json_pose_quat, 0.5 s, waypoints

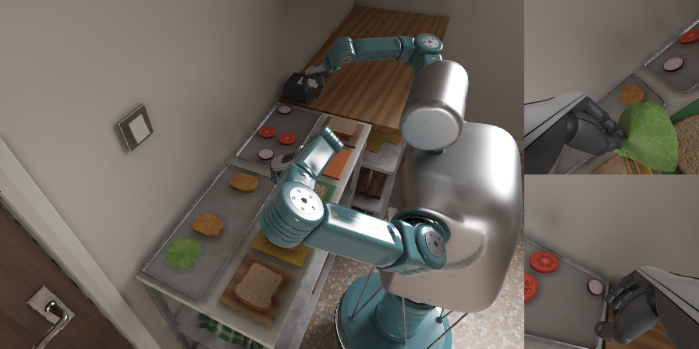R 557 -385 143, 0 0 -100, 94 -33 0, 33, tips 15 23 124, 21 71 125, 4 71 125. L 467 93 129, 1 0 -100, -99 -12 -1, 0, tips 14 -40 125, 23 -50 126, 5 -45 125. Base. Camera 198 718 864, 34 -62 -71, -90 -44 -4
{"right": {"position": [0.557, -0.385, 0.143], "rotation": [0.001, -0.815, -0.579, -0.001], "gripper": 0.033, "thumb": [0.015, 0.023, 0.124], "index": [0.021, 0.071, 0.125], "middle": [0.004, 0.071, 0.125]}, "left": {"position": [0.467, 0.093, 0.129], "rotation": [0.003, -0.748, 0.664, -0.001], "gripper": 0.000, "thumb": [0.014, -0.040, 0.125], "index": [0.023, -0.050, 0.126], "middle": [0.005, -0.045, 0.125]}, "base": [0.000, 0.000, 0.000]}

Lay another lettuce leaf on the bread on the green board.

{"right": {"rotation": [0.000, -0.815, -0.579, -0.002]}, "left": {"position": [0.435, 0.029, 0.083], "rotation": [0.000, -0.709, 0.705, 0.000], "thumb": [0.016, -0.052, 0.121], "index": [0.020, -0.041, 0.122], "middle": [0.005, -0.043, 0.124]}}
